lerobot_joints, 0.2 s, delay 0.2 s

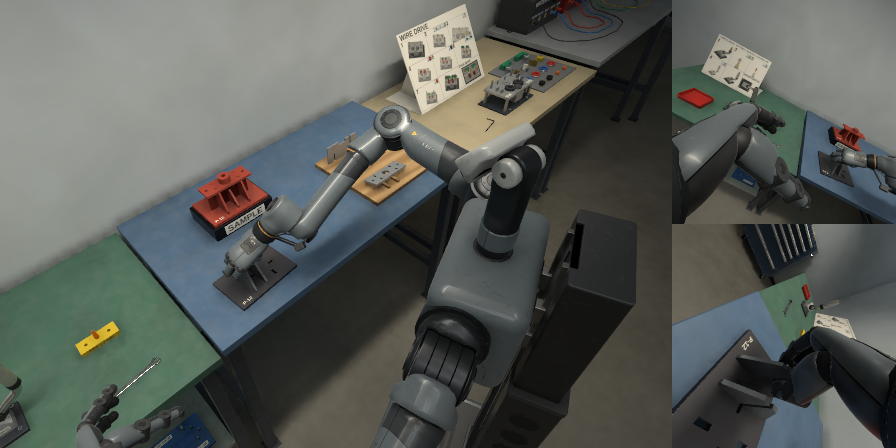R joints 94 45 -104 100 48 -24 25, 642 48 53, 47 -8 -88, 26 97 5, 19, tips 17 29 124, 25 65 125, 6 64 125, -13 40 66. L joints 7 64 44 76 -76 95 -158, 459 484 307, 12 -85 -50, -98 -19 9, 96, tips 17 13 122, 29 -106 123, 6 -107 125, -18 -107 121. Torso joints 616. Base. Camera 49 585 954, 34 -62 -70, -90 -44 -4
{"right_j1.pos": 94.2, "right_j2.pos": 45.1, "right_j3.pos": -104.4, "right_j4.pos": 100.0, "right_j5.pos": 47.6, "right_j6.pos": -24.1, "right_j7.pos": 24.8, "right_grip.pos": 20, "right_thumb_x.pos": 17.2, "right_thumb_y.pos": 29.1, "right_thumb_z.pos": 123.6, "right_index_x.pos": 25.2, "right_index_y.pos": 65.2, "right_index_z.pos": 125.0, "right_middle_x.pos": 5.6, "right_middle_y.pos": 64.5, "right_middle_z.pos": 124.8, "right_ring_x.pos": -13.1, "right_ring_y.pos": 40.1, "right_ring_z.pos": 66.2, "left_j1.pos": 6.7, "left_j2.pos": 63.9, "left_j3.pos": 43.9, "left_j4.pos": 76.4, "left_j5.pos": -76.1, "left_j6.pos": 95.1, "left_j7.pos": -157.7, "left_grip.pos": 100, "left_thumb_x.pos": 16.9, "left_thumb_y.pos": 12.7, "left_thumb_z.pos": 122.0, "left_index_x.pos": 29.1, "left_index_y.pos": -106.0, "left_index_z.pos": 123.5, "left_middle_x.pos": 5.6, "left_middle_y.pos": -106.9, "left_middle_z.pos": 124.6, "left_ring_x.pos": -18.0, "left_ring_y.pos": -107.0, "left_ring_z.pos": 121.0, "t1.pos": 615.9, "forward.pos": 0.0, "left.pos": 0.0, "turn_left.pos": 0.0}

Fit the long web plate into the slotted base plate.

{"right_j1.pos": 102.2, "right_j2.pos": 47.4, "right_j3.pos": -106.7, "right_j4.pos": 102.7, "right_j5.pos": 56.5, "right_j6.pos": -23.7, "right_j7.pos": 22.2, "right_grip.pos": 20, "right_thumb_x.pos": 17.0, "right_thumb_y.pos": 28.4, "right_thumb_z.pos": 123.6, "right_index_x.pos": 25.2, "right_index_y.pos": 65.4, "right_index_z.pos": 125.0, "right_middle_x.pos": 5.6, "right_middle_y.pos": 65.0, "right_middle_z.pos": 125.1, "right_ring_x.pos": -13.4, "right_ring_y.pos": 40.8, "right_ring_z.pos": 65.6, "left_j1.pos": 6.8, "left_j2.pos": 64.0, "left_j3.pos": 43.9, "left_j4.pos": 76.3, "left_j5.pos": -76.1, "left_j6.pos": 95.2, "left_j7.pos": -157.6, "left_grip.pos": 100, "left_thumb_x.pos": 16.8, "left_thumb_y.pos": 12.6, "left_thumb_z.pos": 122.0, "left_index_x.pos": 29.1, "left_index_y.pos": -105.9, "left_index_z.pos": 123.5, "left_middle_x.pos": 5.6, "left_middle_y.pos": -106.9, "left_middle_z.pos": 124.6, "left_ring_x.pos": -18.0, "left_ring_y.pos": -107.0, "left_ring_z.pos": 121.0, "t1.pos": 614.9, "forward.pos": 0.0, "left.pos": 0.0, "turn_left.pos": 0.0}
